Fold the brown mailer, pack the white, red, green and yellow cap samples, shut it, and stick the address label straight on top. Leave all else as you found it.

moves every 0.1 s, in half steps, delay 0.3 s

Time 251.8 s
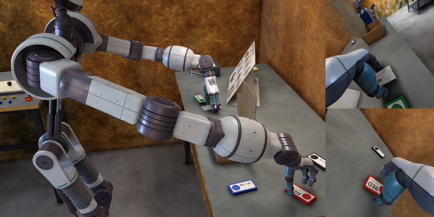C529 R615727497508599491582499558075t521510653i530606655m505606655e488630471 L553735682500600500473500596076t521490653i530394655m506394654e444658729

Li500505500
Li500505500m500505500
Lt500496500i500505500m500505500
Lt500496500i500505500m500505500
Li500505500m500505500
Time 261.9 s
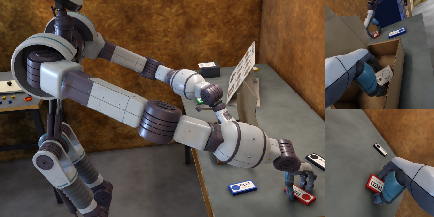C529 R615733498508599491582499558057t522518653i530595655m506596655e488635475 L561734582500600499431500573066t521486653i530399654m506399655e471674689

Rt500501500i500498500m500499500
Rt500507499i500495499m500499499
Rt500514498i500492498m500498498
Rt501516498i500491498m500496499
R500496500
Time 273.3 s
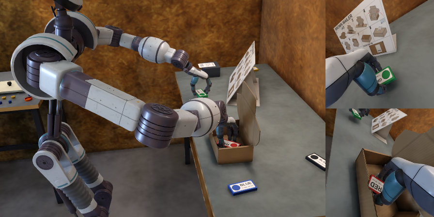C529 R561729582510599494559498581066t522514653i530601655m505601654e486636471 L542725712500600500403500474052t521480653i530408654m506408655e413640749

L509500509t500509500i500489500m500489500
L510500511500504500500t500507500i500490500m500490500
L508502507500504500500
L507502510500504500500
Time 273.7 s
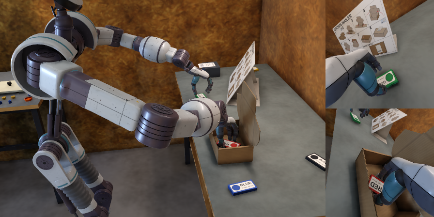C529 R561729582510599494559498581067t522514653i530601655m505601654e486637471 L544725714500600500403500476060t521484653i530404654m506403655e414641748

Ri501501500 L507500510500504500500
L510500511499504498500
L509500509499504498500
L509500509500504500500
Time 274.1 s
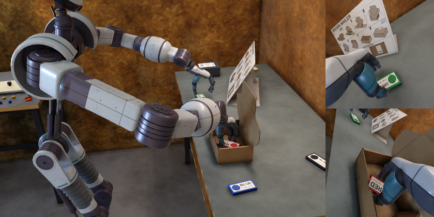C529 R561729582510599494559498581067t522514653i530601655m505601654e486637471 L545726716500600500402500479076t521490653i530394654m506394655e414641748

L507500510502504499500
Ri500500499 L509500509500504500500
L507502510500504500500
L509500509500504500500
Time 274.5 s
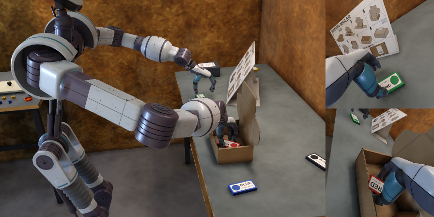C529 R561729582510599494559498581067t522514653i530602655m505601654e486637471 L547725718500600499402500482076t521490653i530394654m506393655e415641748

Ri499500500 L507502510500504500500
Ri499500501 L509500509500504500500
L507500510500504500500
L509500509500504500500
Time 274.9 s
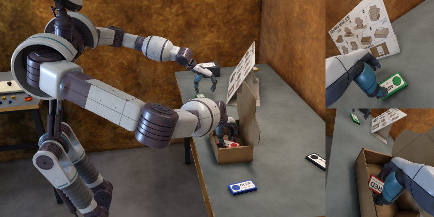C529 R561729582510599494559498581067t522514653i530601654m505601654e486637471 L549726720500600500401500485076t521490653i530394654m506393655e416641748

L510500511500504500500
L509500509500504500500
L507500510502504499500
L507500510502504499500
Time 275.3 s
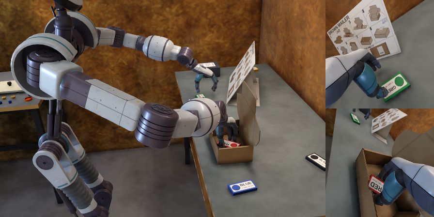C529 R561729582510599494559498581067t522514653i530601655m505601654e486636471 L550726721500600499401500488076t521490653i530394654m506393655e417641747

L509500509500504500500
Ri501499500 L509500509
L509502509500504500500
L509502509500504500500
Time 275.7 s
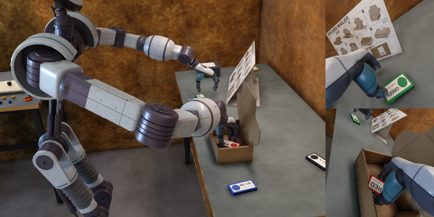C529 R561729582510599494559498581067t522514653i530601655m505601654e486636471 L552726723501600500400501491076t521490653i530394654m506393655e418642747

L509500509500504500500
L510500511500504500500
L508500511500504500500
L507500510500504500500
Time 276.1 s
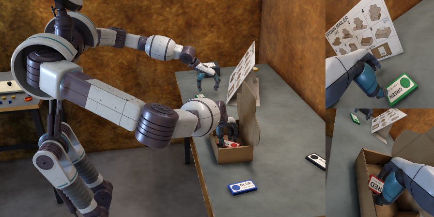C529 R561729582510599494559498581067t522514653i530601655m505601654e486637471 L554726725500600500400500493076t521490653i530394654m506393655e419642746

Ri499500499 L507500510500504500500
L509500509500504500500
L509502509500504500500
L509500509
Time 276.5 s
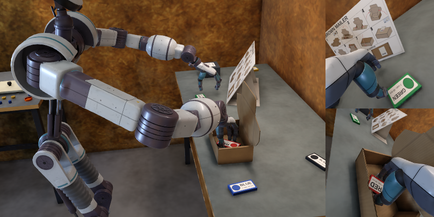C529 R561729582510599495559498581067t522514653i530601655m505601654e486637471 L556726727500600500400500496076t521490653i530394654m506393655e420643746

Ri500500501 L507502510500504500500
L509500509
L509500509500504500500
L509500509502504499500
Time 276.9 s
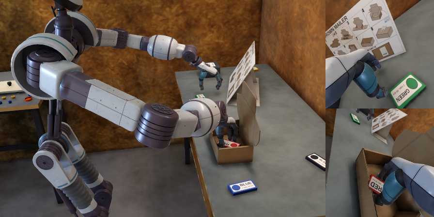C529 R561729582510599494559498581067t522514653i529601654m505601654e486637471 L557726729500600500400500499076t521490653i530394654m506393655e422643745

L507500510502504499500e507494501
Ri501501500 L507502510500504500500e509492500
L508500511500504500500e508496498
L510500511499504498500e508498498
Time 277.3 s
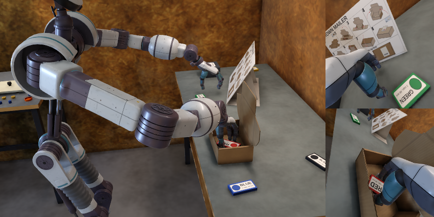C529 R561729582510599494559498581066t522514653i529601655m505601654e486636471 L559726730500600500400500502076t521490653i530394654m506393655e423644745

L507502510500504500500e508498498
L507502510500504500500
L509498509500504500500
L509500509500504500500
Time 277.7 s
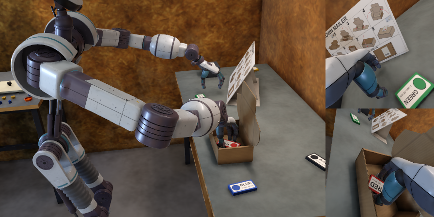C529 R561729582510599494559498581067t522514653i530601655m505601654e486637471 L561726732501600500400501504076t521490653i530394654m506393655e425643744

Ri499500500 L509502509500504500500
L509500509500504500500
L509502509500504500500
Ri500499500 L508500511500504500500
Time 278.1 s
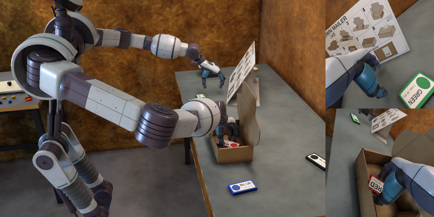C529 R561729582510599494559498581067t522514653i530602655m505601654e486637471 L563726734500600500400500507076t521490653i530394654m506393655e427643744

L507502510500504500500
L507500510500504500500
L509502509500504500500
L509500509500504500500
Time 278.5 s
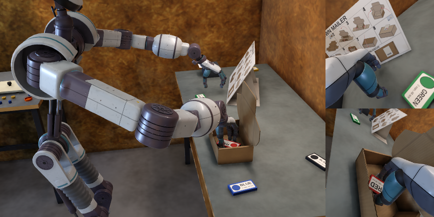C529 R561729582510599494559498581067t522514653i529602655m505601654e486637471 L564726736500600499401500510076t521490653i530394654m506393655e428645742

L509500509
L509500509502504499500
L508500511500504500500
L508500511500504500500
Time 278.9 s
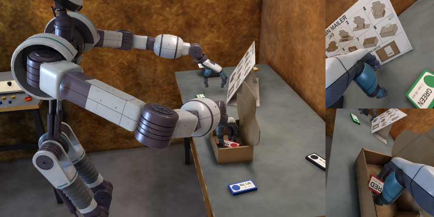C529 R561729582510599494559498581067t522514653i530601655m505601654e486637471 L566727738500600499401500513076t521490653i530394654m506393655e430645741

L509500509500504500500
L509502509
Ri501500500 L509502509500504500500
L507502510500504500500
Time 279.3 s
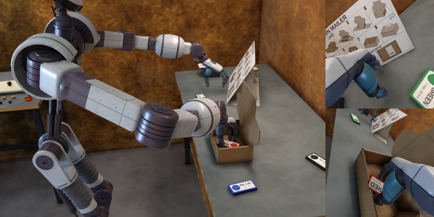C529 R561729582510599494559498581067t522514653i530601655m505601654e486637471 L568726740500600499401500516076t521490653i530394654m506393655e432646740

L507500510500504500500
L507500510502504499500
L509500509500504500500
L509500509500504500500
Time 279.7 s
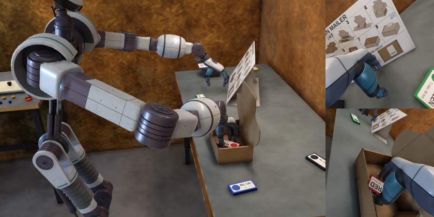C529 R561729582510599494559498581067t522514653i530601655m505601654e486637471 L570727741500600499402501519076t521490653i530394654m506393655e435648739

L510500511500504500500
Ri499500499 L509500509
L507502510501504502500
Ri499500500 L507502510
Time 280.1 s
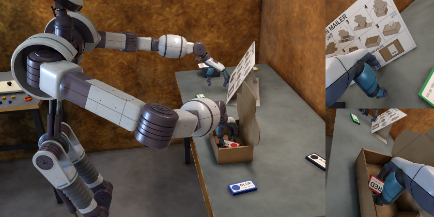C529 R561729582510599494559498581067t522514653i530601655m505601654e486637471 L571727743500600499402501521076t521490653i530394654m506393655e437648737

L509502509500504500500
Ri500500501 L509500509500504500500
L509500509502504499500
L509500509502504499500
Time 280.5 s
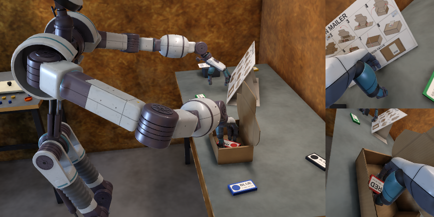C529 R561729582510599494559498581067t522514653i529601654m505601654e486637471 L573727745500600500403500524076t521490653i530394654m506393655e440649735

Ri501500500 L509502509500504500500
L508500511500504500500
L507500510500504500500
L507500510500504500500
